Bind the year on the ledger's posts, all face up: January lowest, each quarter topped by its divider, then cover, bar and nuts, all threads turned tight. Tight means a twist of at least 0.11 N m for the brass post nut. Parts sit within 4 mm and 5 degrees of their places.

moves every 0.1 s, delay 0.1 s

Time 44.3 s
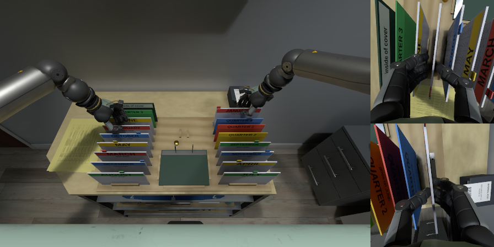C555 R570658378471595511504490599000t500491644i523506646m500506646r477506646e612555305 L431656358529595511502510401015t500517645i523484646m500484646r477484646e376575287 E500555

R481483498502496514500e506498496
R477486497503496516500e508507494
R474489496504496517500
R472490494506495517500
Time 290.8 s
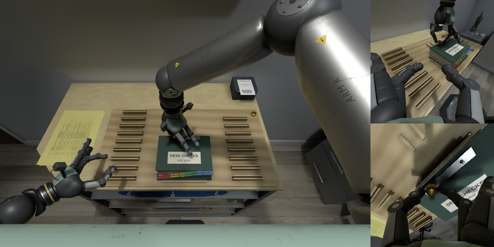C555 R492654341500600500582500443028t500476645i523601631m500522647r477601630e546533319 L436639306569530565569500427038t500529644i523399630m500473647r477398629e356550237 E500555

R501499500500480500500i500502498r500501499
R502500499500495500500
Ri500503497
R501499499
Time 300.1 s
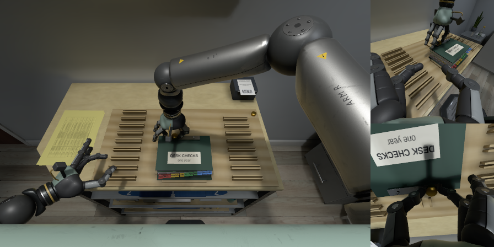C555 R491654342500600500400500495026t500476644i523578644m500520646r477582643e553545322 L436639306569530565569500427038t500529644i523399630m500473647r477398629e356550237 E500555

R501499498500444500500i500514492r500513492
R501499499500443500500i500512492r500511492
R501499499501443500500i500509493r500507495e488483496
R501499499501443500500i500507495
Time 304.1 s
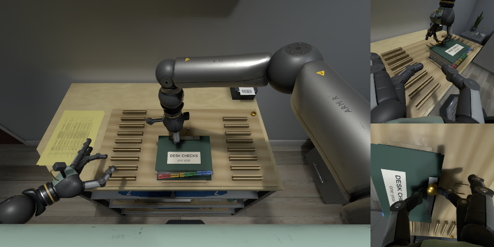C555 R492655342500600500479500598018t500481645i523579645m500517646r477584643e557558322 L436639306569530565569500427038t500529644i523399630m500473647r477398629e355550237 E500555

R499499499500496501500t500512495m500482492r500503498
R500499499500492501500t500504499m500493498r500501499
R499498499500482500500t500499500m500500501r500501500
R499499499500470500500m500501500
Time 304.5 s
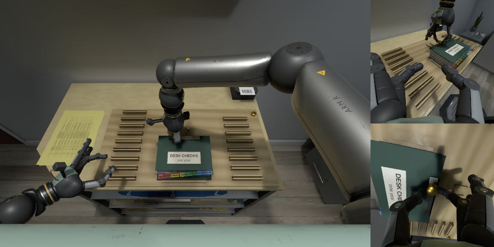C555 R492654342500600500471500596020t500480645i523579645m500518646r477583644e557557322 L436639306569530565569500427038t500529644i523399630m500473647r477398629e355550237 E500555

R499499499501457500500t500499500r500502499e493486501
R500499499501448500500m500500499
R501499499500444500500t500498500i500504498m500503500r500504498
R501499499500443500500t500498500m500503500e493483500
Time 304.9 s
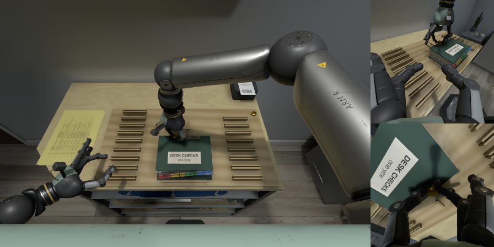C555 R491654342500600500418500557023t500478645i523579645m500519646r477585643e556552322 L437639306569530566569500427038t500529644i523399630m500473647r477398629e356550237 E500555

R501499499500444500500t500498499i500504498m500502500
R501499498500443500500i500507496r500505496
R501499498500443500500t500499500i500513492m500501500r500506496e491483498
R501499498501443500500i500515490r500511492
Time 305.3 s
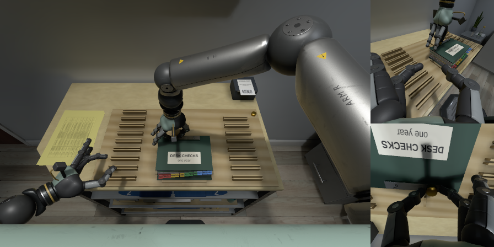C555 R491655342500600500403500474027t500476644i523585641m500522646r477587642e553545322 L436639306569530566569500427038t500529644i523399630m500473647r477398629e356550237 E500555

R501499498501444500500i500512492r500510493
R501499498500443500500i500508493r500506496e489483496
R502499499500443500500i500505496r500508493
R502499499500444500500i500502498r500507494
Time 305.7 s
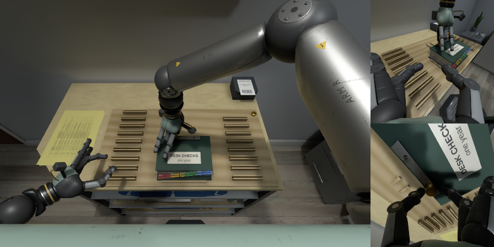C555 R492654341500600500457500410029t500476645i523600632m500522647r477595635e548537321 L436639306569530565569500427038t500529644i523399630m500473647r477398629e356550237 E500555

R501499499501444500500i500504496r500507494e492492497
R501499499501443500500i500503497r500506494e498497499
R502499499500443500500r500503497e501503501
R502499500500443500500i500502498r500502498e501503501
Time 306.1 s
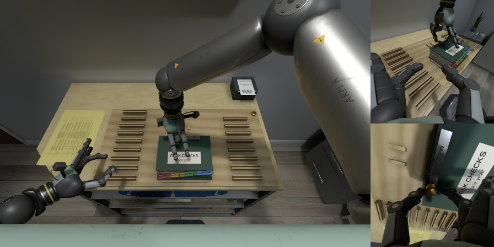C555 R492654341500600500540500408029t500476645i523600631m500522647r477601631e546533319 L437639306569530566569500427038t500529644i523399630m500473647r477398629e356550237 E500555

R501500500500443500500e499501500
R501499499501447500500e499501500
R501499499501467500500r500504496
R501499499500489500500
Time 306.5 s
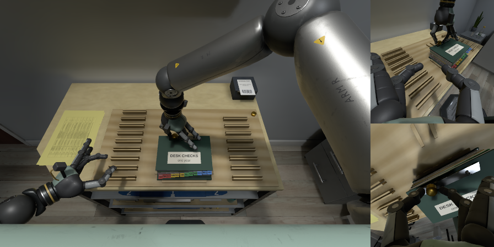C555 R492654342500600500593500464029t500476645i523599632m500522647r477600631e546533319 L436639306569530566569500427038t500529644i523399630m500473647r477398629e356550237 E500555

hold
Rr500502498
R501499499500502500500t500502500m500498500
R501499499500510500500t500505500m500495500e507510503
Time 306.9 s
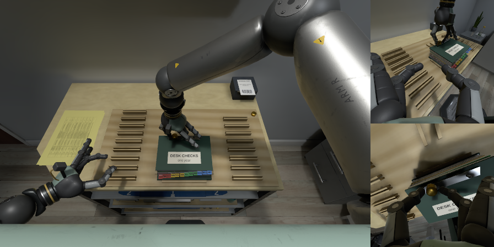C555 R492654342500600500595500468029t500476645i523599632m500522647r477600632e546533319 L437639306569530565569500427038t500529644i523399630m500473647r477398629e356550237 E500555

R501499498500519501500r500503497
R502500499500529500500t500505500m500495500
R502500499500536500500t500505498m500492497r500503497
R501500499500539500500t500517493i500500499m500476489r500500499
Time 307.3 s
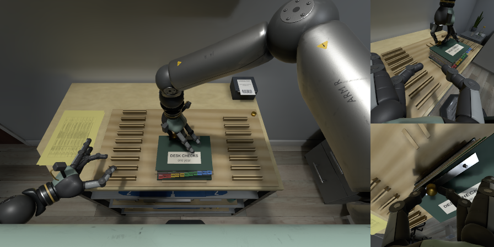C555 R492654342500600500578500438021t500479645i523599632m500518647r477599632e549537321 L437639306569530565569500427038t500529644i523399630m500473647r477398629e356550237 E500555

R501499498500539500500t500527487i500497502m500463478r500497502
R501499499500535500500t500528486i500495504m500461476r500495504
R501499499500531500500t500530485i500496503m500460475r500496503
R501498499500530500500t500529485i500497502r500497502
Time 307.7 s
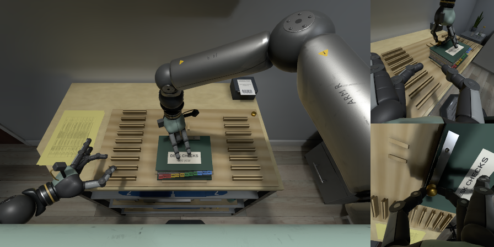C555 R492655341500600500534500406018t500480644i523592638m500516646r477592638e553543322 L437639306569530565569500427038t500529644i523399630m500473647r477398629e356550237 E500555

R501498498500530500500i500498501
R501498498500529500500
R501498499500530500500e501506501
R501499499500530501500i500503498r500502499e501504500
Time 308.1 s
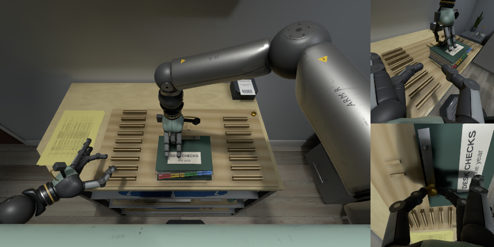C555 R492655341500600500489500401017t500481644i523586642m500516646r477587641e554548322 L437639306569530565569500427038t500529644i523399630m500473647r477398629e356550237 E500555

R501498498500529501500
R501498498500529500500
R501499499499529500500
R501498498500529500500
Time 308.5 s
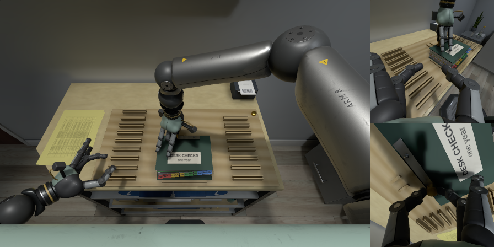C555 R491654341500600500447500415017t500481644i523586642m500516646r477589640e555550322 L437638306569530565569500427038t500529644i523399630m500473647r477398629e356549237 E500555

R501498498500530500500
R501498499500530500500e498504500
R501498499500529500500e497501500
R501498498500529500500m500459474e496496500
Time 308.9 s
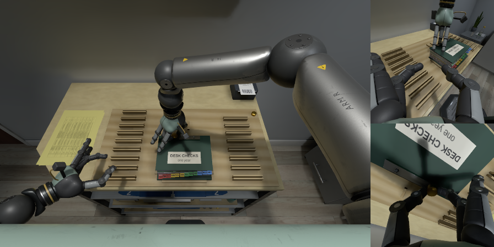C555 R491655341500600500415500447017t500481644i523586642m500516646r477589640e556554322 L436639306569530566569500427038t500529644i523399630m500473647r477398629e356550237 E500555

R501498499500530501500e499496500
R501498499500530501500
R501498499500530500500e497500500
R501498499500529500500e495494500
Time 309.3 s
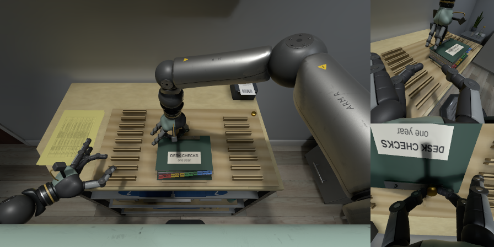C555 R492654342500600500400500490017t500481644i523586642m500516646r477589640e556553322 L437639306569530565569500427038t500529644i523399630m500473647r477398629e356550237 E500555

R501498499500529500500
R501498499500530501500
R501498499500530501500e499500501
R501498499500529500500
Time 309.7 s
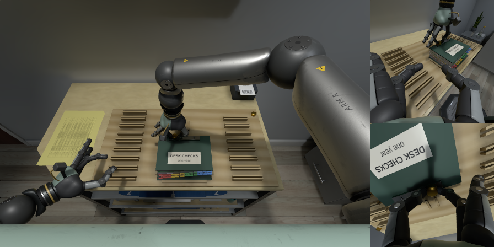C555 R492655342500600500406500535017t500481644i523586642m500516646r477589640e556554322 L436639306569530565569500427038t500529644i523399630m500473647r477398629e356550237 E500555

R501498499500529500500e498500500
R501498499500530501500e498495501
R501498499500530501500
R501498499500530500500
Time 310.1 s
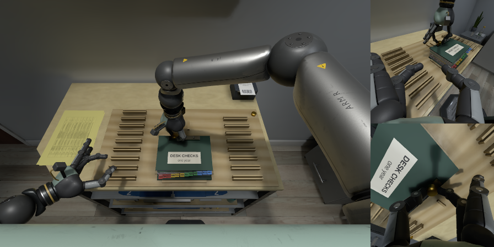C555 R492655342500600500430500572017t500481644i523586642m500516646r477589640e556553322 L436639306569530566569500427038t500529644i523399630m500473647r477398629e356550237 E500555

R501498499500529500500
R501499499500499500500
hold
hold
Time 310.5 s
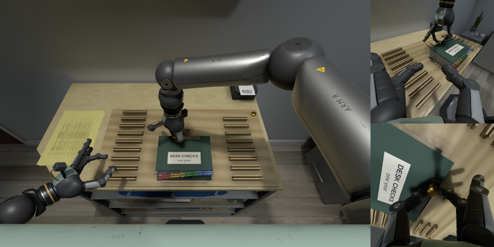C555 R492655342500600500444500583017t500481644i523586642m500516646r477589640e557555322 L436639306569530565569500427038t500529644i523399630m500473647r477398629e356550237 E500555

hold
hold
R501499499500506500500
R501499499500513500500
R501499499500515501500
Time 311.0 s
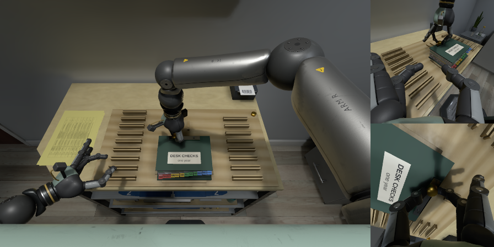C555 R492655342500600500449500586017t500481644i523587642m500516646r477589640e556555322 L436639306569530565569500427038t500529644i523399630m500473647r477398629e356550237 E500555

R501499499500515501500
R501499499500510500500
hold
hold
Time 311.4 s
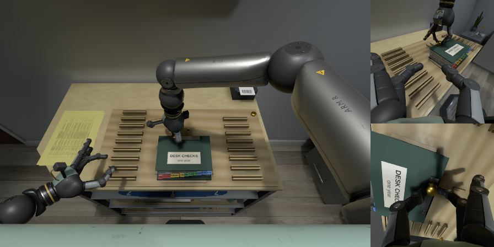C555 R492655342500600500464500593017t500481644i523587642m500516646r477589640e557557322 L436639306569530565569500427038t500529644i523399630m500473647r477398629e355550237 E500555

R500499498500504500500e497498500
R500499499500508500500
hold
hold
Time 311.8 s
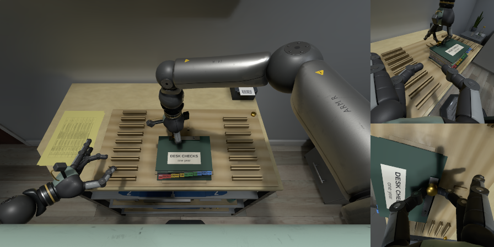C555 R492656342500600500471501596017t500481644i523587642m500516646r477589640e557557322 L436639306569530566569500427038t500529644i523399630m500473647r477398629e355550237 E500555

R499498499501501501500
hold
hold
R501499499500500500500
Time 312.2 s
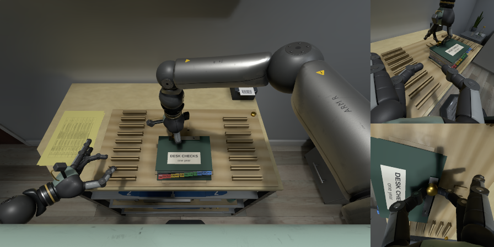C555 R492655342500600500471500596017t500481644i523587641m500516646r477589640e557557322 L436639306569530565569500427038t500529644i523399630m500473647r477398629e355550237 E500555

hold
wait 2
R501499499500500500500
hold
hold
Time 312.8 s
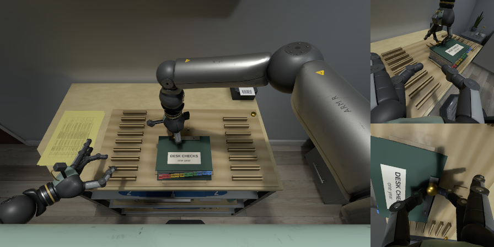C555 R492656342500600500470501596017t500482644i523587641m500516646r477589640e557557322 L436639306569530565569500427038t500529644i523399630m500473647r477398629e355550237 E500555

hold
Rt500526487m500460475
Rt500513495i500501499m500479491
R499498498501501501500t500499500i500501500m500499500
Rm500501500
R500498498500501500500i500501499
R500499498t500500499
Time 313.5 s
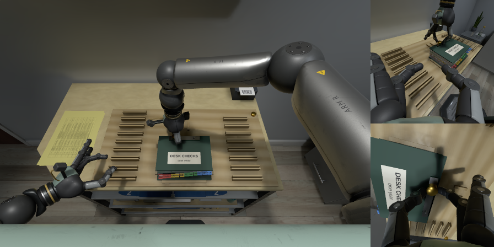C555 R492655342500600500471500596021t500479644i523586642m500518646r477589640e557557322 L436639306569530565569500427038t500529644i523399630m500473647r477398629e355550237 E500555

Rt500499500m500500499
Rt500495500i500502499m500504499r500502499
R501499499t500492501i500509494m500508500r500507495
Ri500511492r500506496
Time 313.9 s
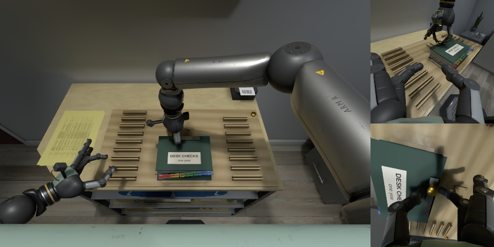C555 R492655342500600500472500596024t500478644i523587641m500520646r477590640e557557322 L436639306569530565569500427038t500529644i523399630m500473647r477398629e356550237 E500555

Rt500496501i500508494m500504501r500510492
Ri500507494r500508493
Ri500506495
R501496499r500504497
